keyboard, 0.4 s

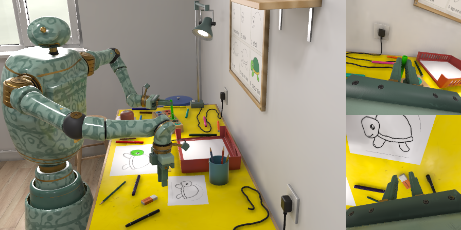R -68 696 1199, -5 100 -1, 40 1 -92, 27. L -43 635 1917, 97 4 -22, -22 0 -98, 11. Base. Camera 769, -2 35 94, 100 4 0

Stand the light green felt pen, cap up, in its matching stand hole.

L> f1 z12
